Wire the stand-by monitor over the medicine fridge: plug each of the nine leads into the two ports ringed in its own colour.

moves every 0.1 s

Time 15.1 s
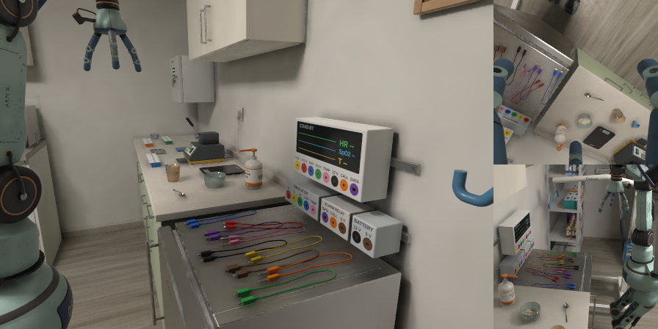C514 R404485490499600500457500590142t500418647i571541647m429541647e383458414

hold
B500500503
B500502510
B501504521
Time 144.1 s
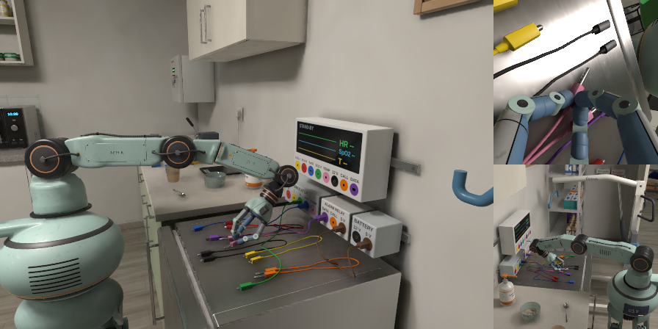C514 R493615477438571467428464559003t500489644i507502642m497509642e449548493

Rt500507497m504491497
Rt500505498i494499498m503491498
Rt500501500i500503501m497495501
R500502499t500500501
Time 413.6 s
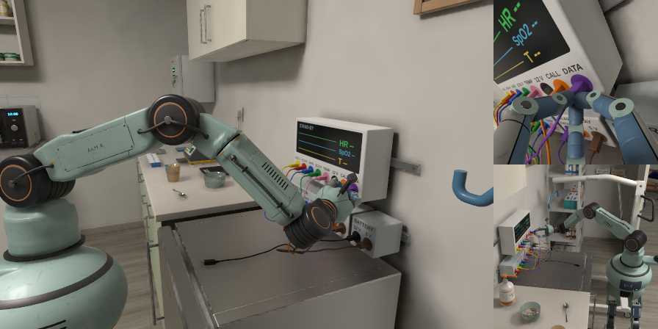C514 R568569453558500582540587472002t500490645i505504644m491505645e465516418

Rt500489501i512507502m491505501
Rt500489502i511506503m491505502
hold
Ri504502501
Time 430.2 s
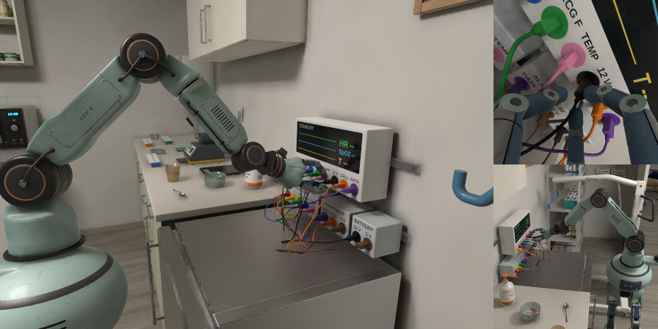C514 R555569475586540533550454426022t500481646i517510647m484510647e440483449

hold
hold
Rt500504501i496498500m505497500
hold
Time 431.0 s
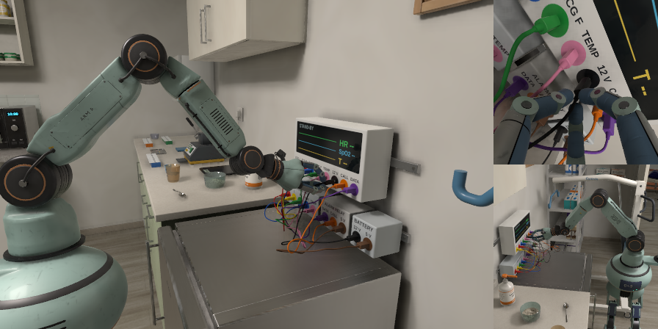C514 R554570474587537533548454426007t500489647i510506647m490506647e441484449

R500499500t500510495i488493493m513493492
R501497500t500501500i499499500m500500499
R502495501m499501501
R503496501t500502499i498499499m503498498
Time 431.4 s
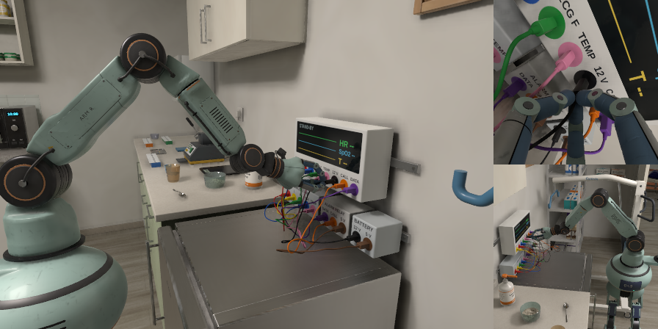C514 R555568474587537533548453426004t500490647i508505646m491505646e440483449

R505499502t500506497i494497496m507496496
R507500503t500507497i492496496m509495496
R508500503
R508500503t500508496i492495496m510494495
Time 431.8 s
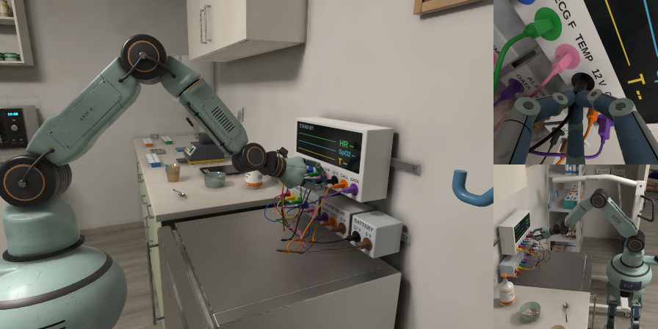C514 R556568475587537533548454426001t500490647i506504645m492504646e441484449

R508500503t500507497i494496497m509495496
R507500504t500505498i496498498m507496497
Rt500504498i498499499m505497498
Rt500503498i499500499m505498498
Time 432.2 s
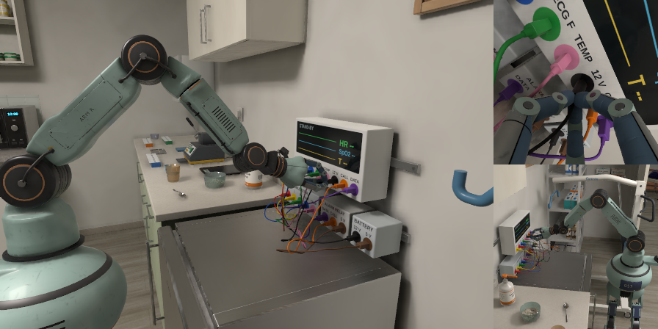C514 R557568475587537533548454426001t500490647i505503644m491504647e441484449

Rt500503499i501500501m504499499
Rt500503499
R505501502t500505498i500499501m507497497
Ri501500501m507497497
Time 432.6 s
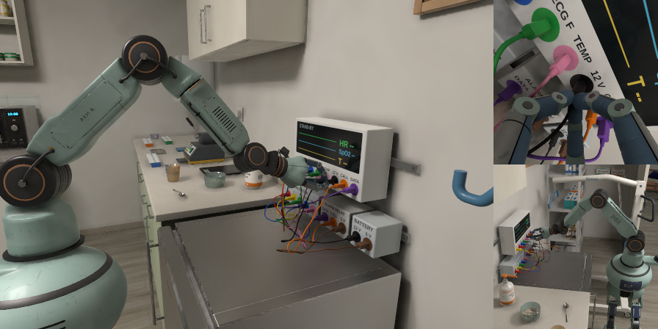C514 R557568475587537533548454426001t500489647i504502643m490505647e442484449

R502501501t500504498m506498497
R499500501t500503499i503501502m505498498
Rt500500499i505502502m502500498
R500500500t500494499i510505502m496503499
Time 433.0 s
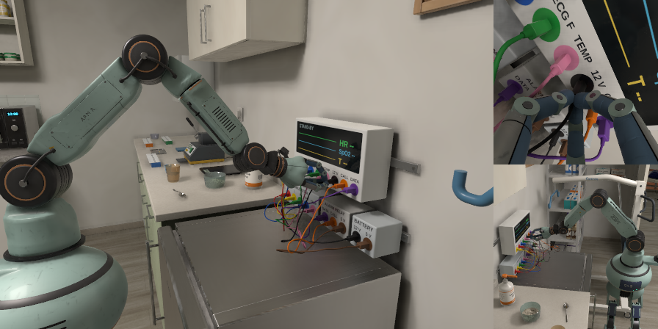C514 R557568475587537533548454426003t500489647i505503644m490506647e441484449

Rt500490499i513507502m492505499
Rt500490500i514507503m491505500
Ri508504501
Rt500498501i503502501m497502501
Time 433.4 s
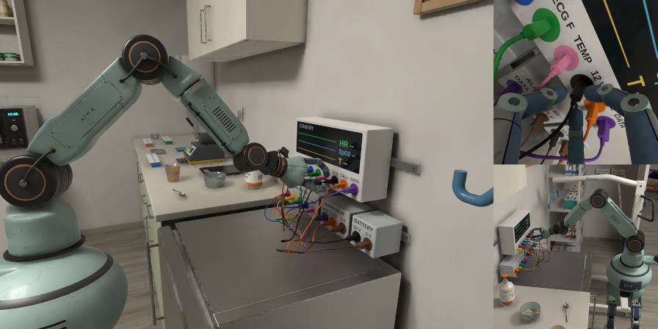C514 R557568475587537533548454426026t500479646i518510646m482510647e441484449

Rm499500500
R499499500
R497493499
R493486498t500495500i504502500m496502500
R485482494
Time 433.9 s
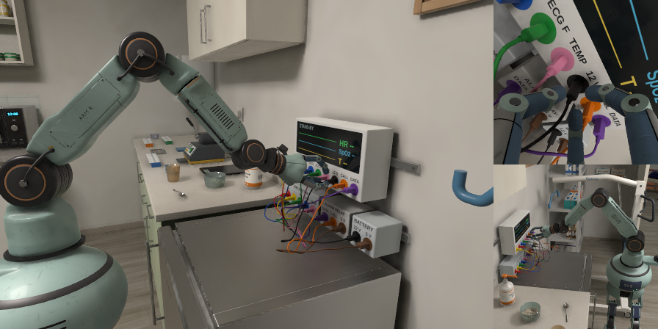C514 R555565474587537533548454426027t500478647i519511647m481510647e439482449

R478482492i504502500m496503500
R471483495500499501500t500494500i506503500m494504500
R466485500499497502500
R464487506498496502500t500485500i514508500m486508500
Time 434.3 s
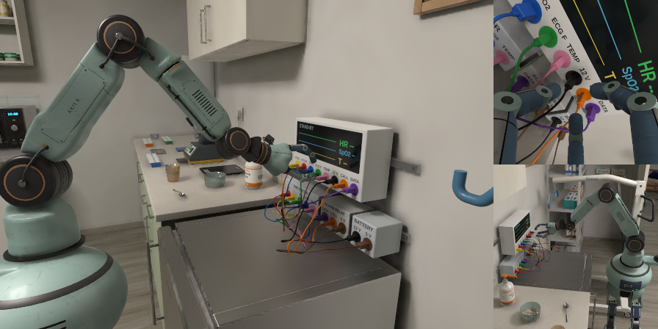C514 R545558472586537534549454426039t500472647i524513647m476514647e428473447

R463488511498495503500t500475500i522513500m478513500
R461489515498494504500t500476500i522513500m479512500
R461489517498493504500t500484499
R461490519498493504500
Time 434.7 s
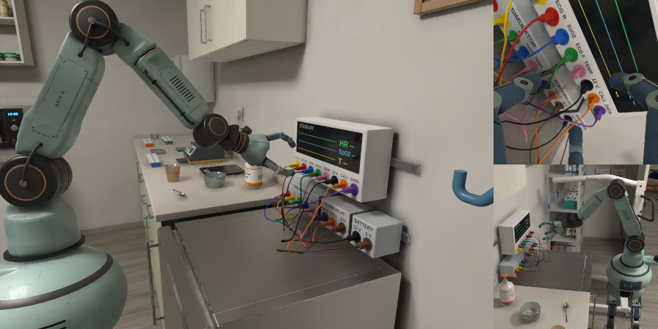C514 R528553477582542539557454432087t500448647i544525647m456526647e414466447

R460490520498493504500
R460490520498492504500
R460490520498492504500
R466492517499493503500
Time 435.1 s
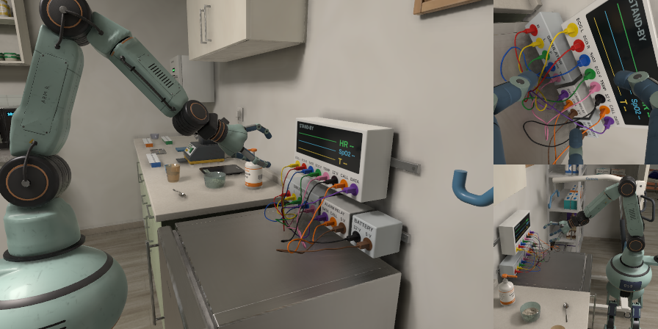C514 R508548487574548547567455441095t500444646i549528647m452528647e399461446

R473494514499494503500
R485497509
R496499503
hold
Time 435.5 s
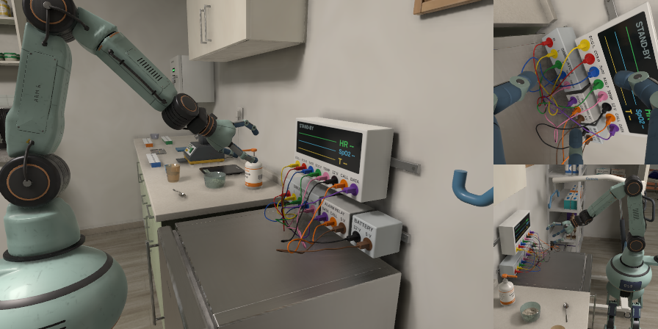C514 R500547491570550551571457445096t500444646i549528647m452528647e392459445

hold
R500500500
hold
hold
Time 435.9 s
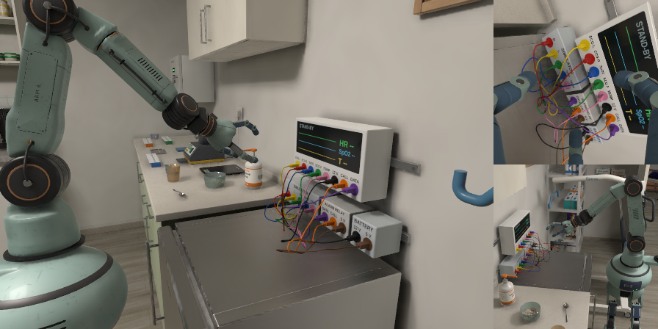C514 R501547491570550551571457445096t500444646i549528647m452528647e392459445

hold
hold
hold
hold
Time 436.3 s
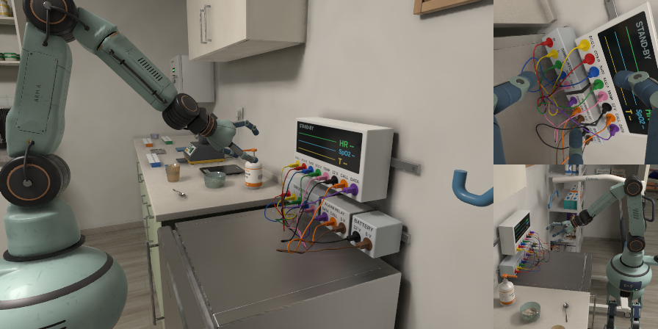C514 R501547491570550551571457445096t500444646i549528647m452528647e392459445

done
